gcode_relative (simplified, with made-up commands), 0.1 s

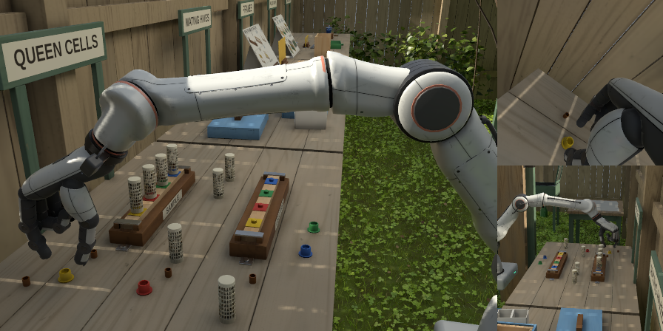R 825 123 57, 5 0 -100, 100 3 5, 26, tips 21 34 177, 21 99 178, 9 62 106, -14 57 94, -30 56 85. Camera 365 719 471, 21 -91 -36, -97 -23 0

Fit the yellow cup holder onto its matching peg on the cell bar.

G91 G1 X0.6 Y-0.3 Z-4.0 A0.0 B0.0 C0.0 S25.6
